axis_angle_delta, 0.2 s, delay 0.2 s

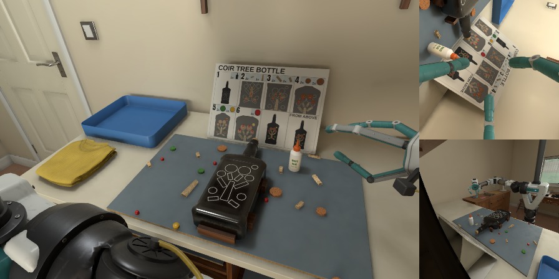R 545 -372 247, 52 80 -30, 35 13 93, 64, tips 0 -38 200, 33 19 200, -33 19 200. Camera 5 -362 576, 71 44 -55, 48 -87 -7

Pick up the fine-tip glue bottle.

position: 4.9 1.8 -6.3; rotation: 0.82 0.32 -0.48 15.4; gripper: 6.4; thumb: 0.0 0.0 0.0; index: 0.0 0.1 0.0; middle: 0.0 0.1 0.0
